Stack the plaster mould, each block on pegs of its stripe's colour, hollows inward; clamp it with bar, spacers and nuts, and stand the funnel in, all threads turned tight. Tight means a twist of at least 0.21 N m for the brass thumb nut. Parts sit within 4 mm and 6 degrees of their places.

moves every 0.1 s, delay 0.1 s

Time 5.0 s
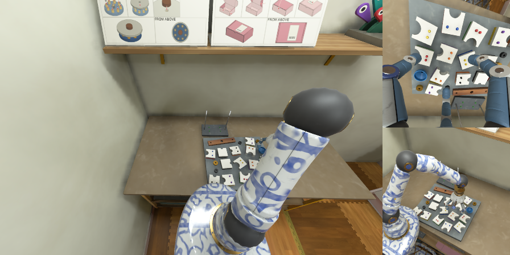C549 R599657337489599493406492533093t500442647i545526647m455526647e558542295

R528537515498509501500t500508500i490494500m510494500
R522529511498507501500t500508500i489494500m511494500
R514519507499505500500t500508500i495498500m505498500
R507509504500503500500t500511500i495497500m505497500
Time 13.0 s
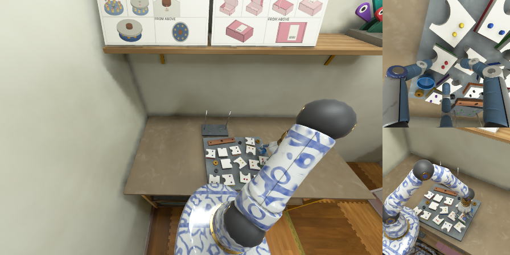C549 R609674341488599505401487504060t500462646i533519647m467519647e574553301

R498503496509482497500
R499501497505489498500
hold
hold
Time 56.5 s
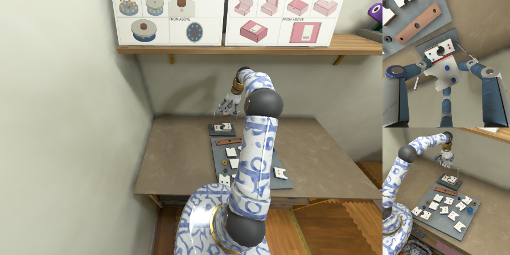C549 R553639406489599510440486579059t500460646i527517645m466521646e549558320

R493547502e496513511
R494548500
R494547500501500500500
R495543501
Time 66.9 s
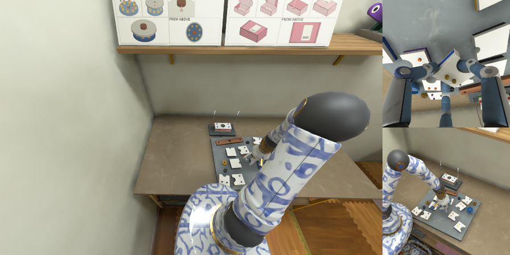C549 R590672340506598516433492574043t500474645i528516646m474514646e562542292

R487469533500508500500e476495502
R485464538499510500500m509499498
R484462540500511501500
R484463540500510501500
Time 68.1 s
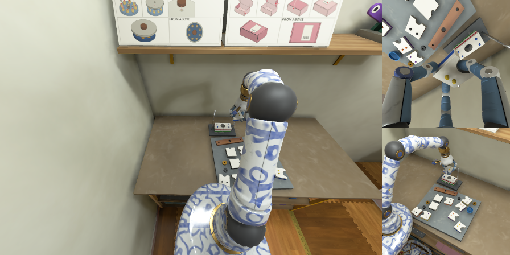C549 R569634391510599511471492595043t500473646i528516646m474514646e543546307

R482509547501509500500
R491525531501506500500
R500541514
R506548503
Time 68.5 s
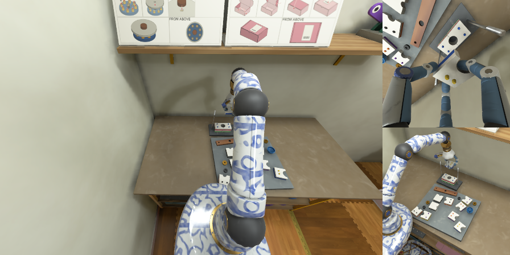C549 R563641407511599510482492598043t500474646i528516646m474514646e541559322

R507549500
R506548500
R506545499
R505536499i490498497m510499498
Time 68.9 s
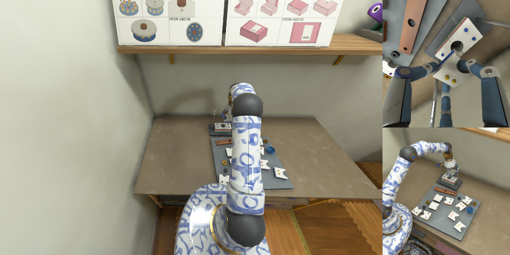C549 R566662407511599510482492598043t500474646i528516646m474514646e542566327

R503524500
R502511500
Rt500501500
hold
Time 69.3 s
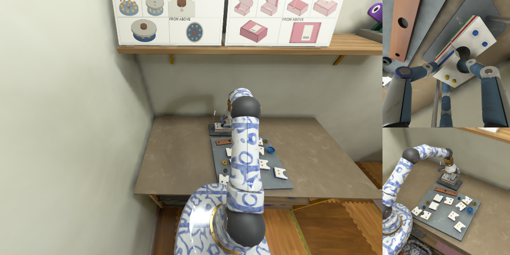C549 R567671407511599511482491598043t500474646i528516646m474514646e543571330

hold
hold
R501503499
R502506499501500499500
R501507499
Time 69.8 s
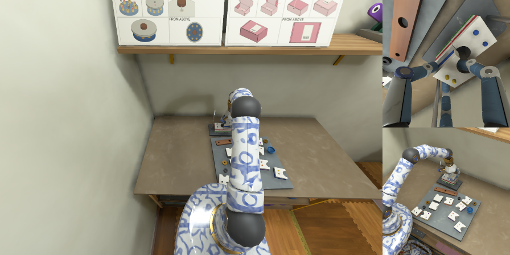C549 R567671407511599511482491598043t500474646i528516646m474514646e543571331

R500505500
R500506499m510499497
R500507500
hold
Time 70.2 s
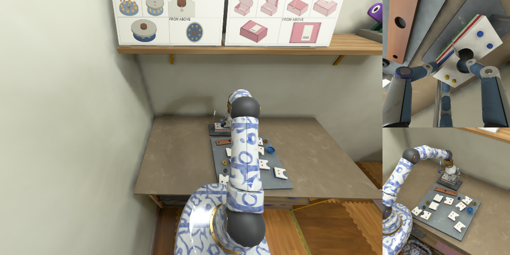C549 R567674407512599512482491598043t500474646i528516646m474514646e543572331

R500501500m509499497
Ri491499498
hold
Rt500500499i493499498m507499498
Rt500500499i498500500m503500500
Rt500499500i501500500m499500500
Rt500499501i501501500m499501500
R500501500t500498501i501501500m499501500
Rt500497500i502501500m498502500
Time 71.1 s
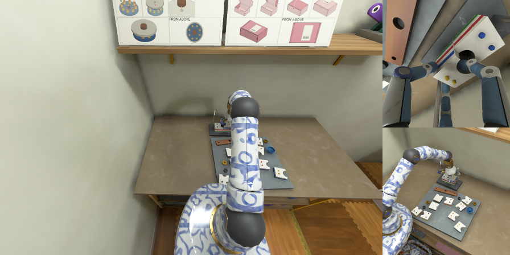C549 R567675407512599512482491598046t500473646i529516646m472515646e543572331

Rt500496500i503502500m497502500
hold
Rt500496500i501501500m499501500
Rt500496500i499500500
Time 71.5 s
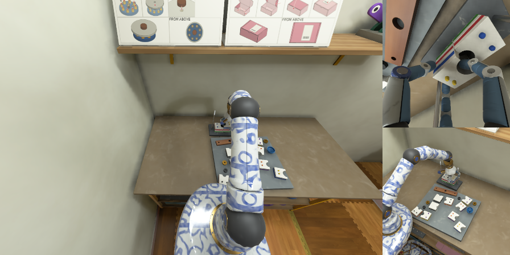C549 R567675407512599512482491598053t500469646i532518646m469517646e543572331

hold
hold
hold
R500491500
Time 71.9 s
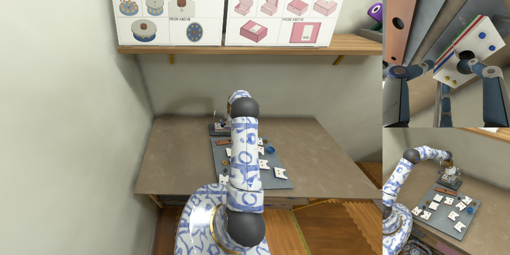C549 R567675407512599512482491598055t500465646i531518646m469517646e543572331

R500480500
R498468499m500501500
R496459499
R494451500
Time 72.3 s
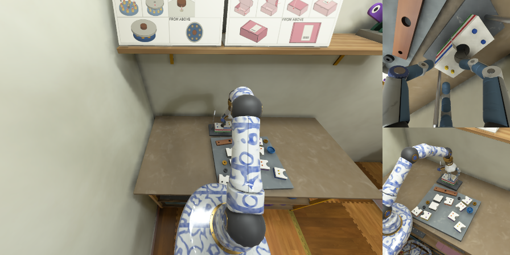C549 R567666407512599512482490598055t500465646i531518646m469518646e543569329

R492448500
R492446500
R494448497t500496500i503501500m497501500
R504459486499494500500
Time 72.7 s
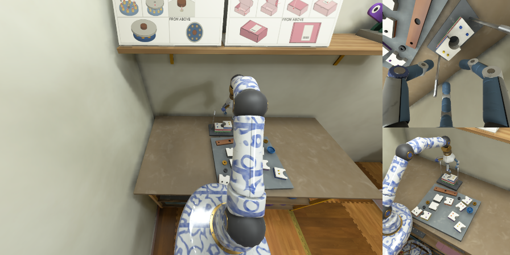C549 R564641407512599512481490598056t500464646i531518646m469518646e541559322

R516472472498488501500
R526486461498483501500m499501500
R531496457498481501500
R532504455498479500500
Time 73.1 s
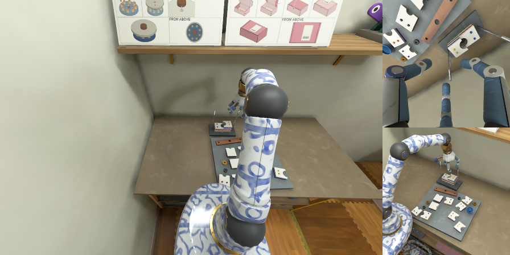C549 R573633392508599513460492591062t500461646i534519646m467519646e546548309

R531508456498480500500
R531512456498479500500
R531516457498479501500
R530522459499480501500
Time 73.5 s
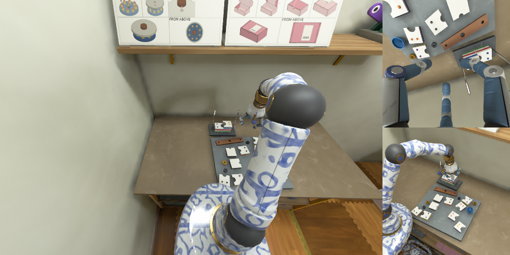C549 R586638374504599513434493575062t500461646i534519646m467519646e553542298

R529525460499480500500
R528526461499480500500
R528527461500479500500
R528527461500480500500
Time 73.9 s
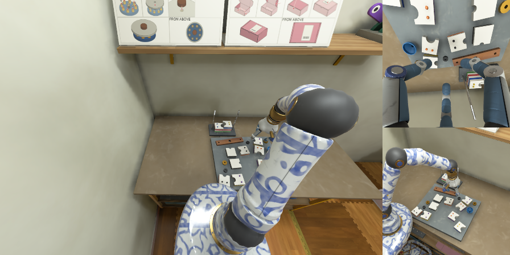C549 R598650357499599513415492552062t500461646i534519646m467519646e561542293

R528526461500480500500
R528526461500480500500
R528527461501480500500e524508492
R528527461501480500500e526510490
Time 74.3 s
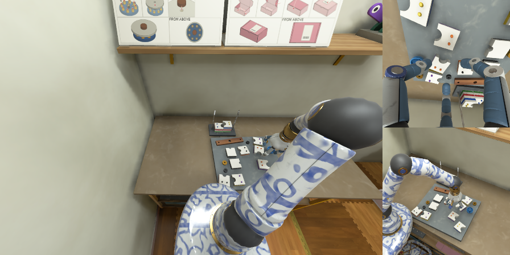C549 R608659343495599513405491529062t500461646i534519646m467519646e569543290

R527527461501480500500e530511488
R527525462501481500500
R525523466502482500500
R519518474501486499500
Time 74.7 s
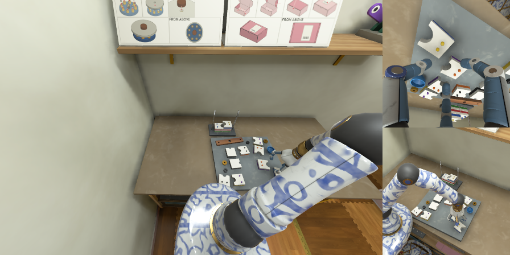C549 R620671327490599514400490501062t500461646i534519646m467519646e581548285

R512512483501491499500e516508486
R505505492e509505489
R502501497500499500500
hold
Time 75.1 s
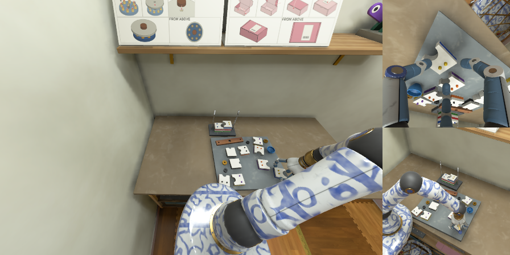C549 R624675321489598514401491490062t500461646i534519646m467519646e588552279

hold
R500507500
R501513501500499500500e511508498
R501516501e513510498
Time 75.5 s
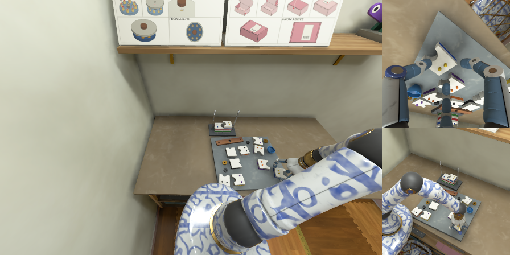C549 R624677321489598514401491489062t500461646i534519646m467519646e589552279

R501516500e512510498
R499515501e511510498
R499513501e509508498
R500508500e505505499
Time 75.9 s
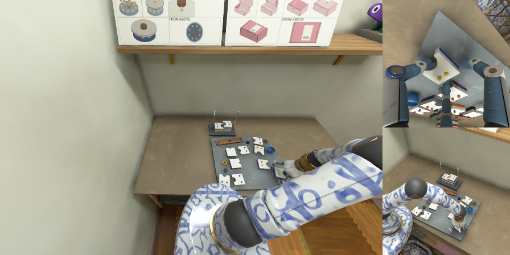C549 R624684321489598514401491489062t500461646i534519646m467519646e595558278

hold
Rt500500501i500500501
Rt500501501i499499501m502499500
Rt500507501i494496501m507496500
Rt500511500i490494500m509494500
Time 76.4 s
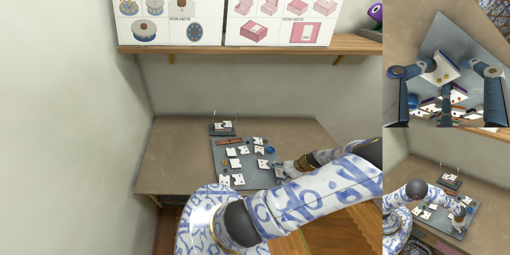C549 R625684321489599514401491489059t500462647i533520647m469518646e596558278

Rt500502500i498498500m502499500
Rt500504498i493495498m505497498
Rt500505498i495497498m508494497
R500500501
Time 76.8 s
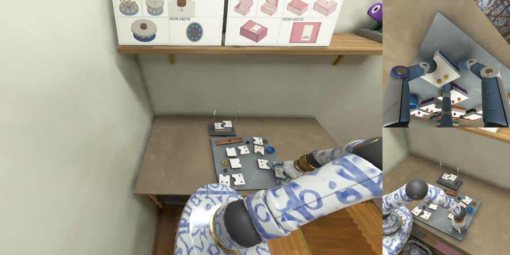C549 R625684321489599514401491489048t500467646i528516646m473517646e596558278

R499495500t500506499i494497499m507493498
R499488500
R500480500
R500476500i497498499
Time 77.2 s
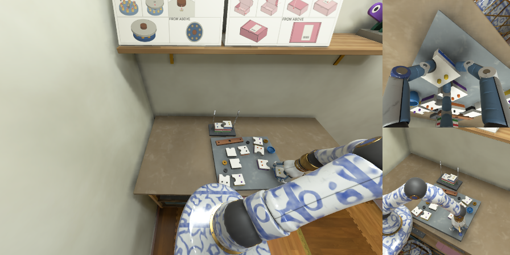C549 R624681321489598514401491489044t500468646i524514645m474516646e594557277

R500479500
R500485500
R500492500
Rm505493498
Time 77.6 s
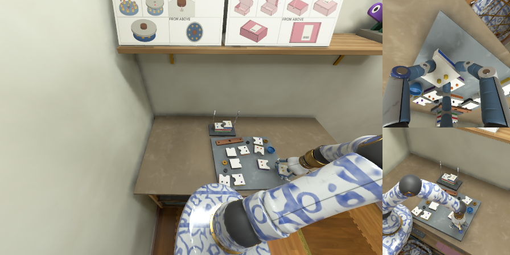C549 R624674321489598514401491489044t500468646i524514645m474516646e590552275

hold
hold
R495496506
R489491514500499500500
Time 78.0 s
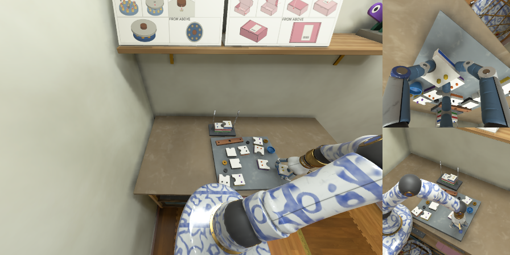C549 R624673321489598514401491489044t500468646i524514645m474516646e590552275

R481485524
R474480531500498499500
R470478535500497499500t500507498m505492498
R469477537500497500500
